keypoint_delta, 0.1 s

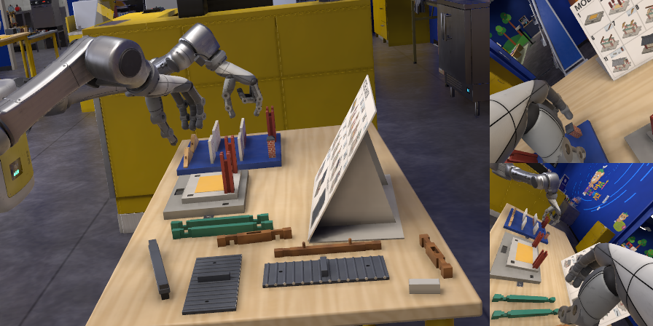R -161 296 1324, 15 96 23, 53 -28 80, 40, tips 14 23 134, 25 79 135, 6 79 136, -11 80 131. L -43 386 1872, -2 100 0, -100 -2 0, 32, tips 13 -17 134, 16 -84 135, 7 -47 80, -11 -43 71. Base. Camera 536, -3 27 96, 99 11 0

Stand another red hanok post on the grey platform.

R500500500503499504498502497t500500501i500500500m500501500r500500500 L514499550499500500508499499t500501500i499500501m500500500r500500500 B500500500
